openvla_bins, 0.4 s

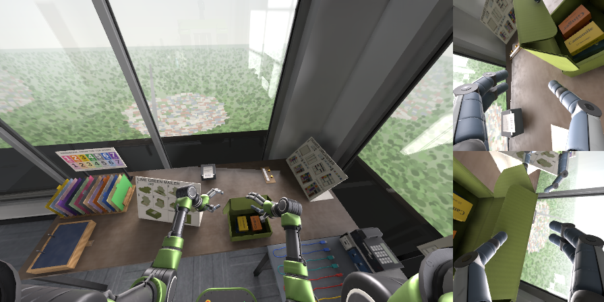R 138 282 843, -70 -10 70, -31 -84 -44, 69, tips 0 -44 145, 12 41 147, -12 41 146. L -44 284 890, 71 5 70, -14 99 8, 66, tips 0 42 146, 12 -40 146, -12 -41 146. Base. Camera 1030, 0 -73 -69

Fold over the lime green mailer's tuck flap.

128 128 128 128 128 128 156 128 128 128 128 128 128 128 128 128 128 128 128 128 128 128 132 128 128 128 128 128 128 128 128 128 128 128 128
